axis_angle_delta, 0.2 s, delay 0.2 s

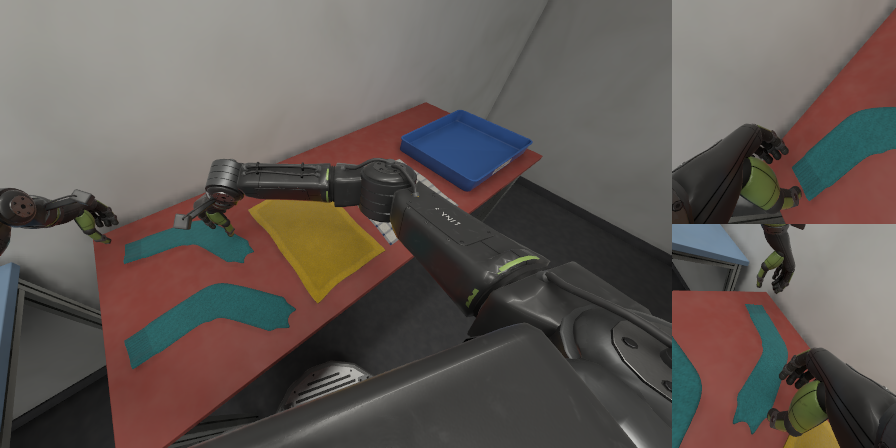R 539 159 125, 0 0 -100, 73 69 0, 44, tips 15 18 124, 21 76 126, 4 77 125, -12 77 122, -28 78 110. L 624 448 120, -2 0 -100, -100 -6 2, 48, tips 15 -15 124, 21 -79 125, 4 -79 125, -12 -79 122, -28 -80 109. Base. Camera 97 -19 609, 59 -19 -78, -30 -96 0

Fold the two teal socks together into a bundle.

right position: 0.0 0.0 -1.3; gripper: 3.2; thumb: 0.1 0.9 -0.1; index: 0.0 -0.8 -0.1; middle: 0.0 -0.6 -0.1; ring: 0.0 -0.4 0.0; little: 0.0 -0.4 -0.1
left position: 0.0 0.0 -1.2; rotation: 0.98 0.17 0.11 0.1; gripper: 2.9; thumb: 0.0 -1.0 -0.1; index: 0.0 0.7 -0.1; middle: 0.0 0.5 -0.1; ring: 0.0 0.4 0.0; little: 0.0 0.3 0.0
base: 0.0 0.0 0.0
